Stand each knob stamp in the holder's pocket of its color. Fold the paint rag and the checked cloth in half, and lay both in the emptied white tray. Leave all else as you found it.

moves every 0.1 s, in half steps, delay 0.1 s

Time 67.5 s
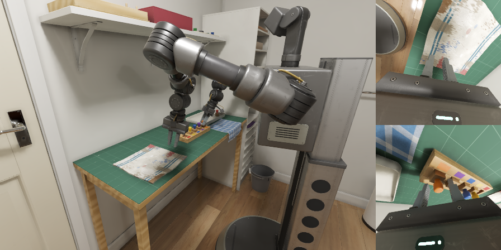C520 R527610550457590495513500401045e605527587 L483598440481598508409480535022e485494386

R500460502500512500500
R506448517500522500500
R518456545500530500500
R533474573500536500500
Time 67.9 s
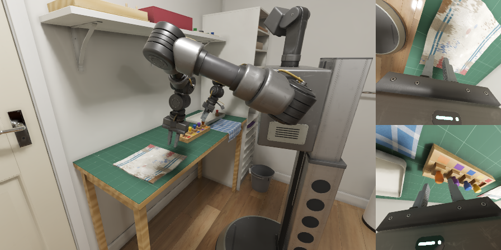C520 R528602552456590499502500400045e605524587 L483598440481598508408480535022e485494386

R540492592500538500500e562498504
R543502600500538500500
R543504602500540500500
R545504603502540500500
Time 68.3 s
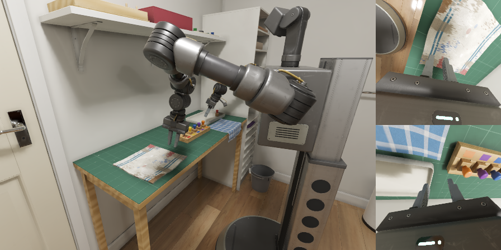C520 R536601571458590511475500403045e618524588 L483598441481598508409480535022e486494386

R545504601502540500500
R545504603500540500500
R543504600500538500500
R545504601502538500500
